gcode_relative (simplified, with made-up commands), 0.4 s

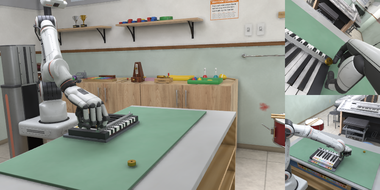R 538 -279 59, 6 0 -100, 100 0 6, 16, tips 25 40 155, 24 93 156, 9 62 106, -14 57 94, -30 56 84. Base. Camera 1200 -1173 387, -43 89 -17, 90 43 -4

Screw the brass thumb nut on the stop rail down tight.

G91 G1 X17.1 Y13.7 Z-0.2 A0.0 B0.0 C0.0 S15.4
M100 (index) -0.2 1.0 0.4
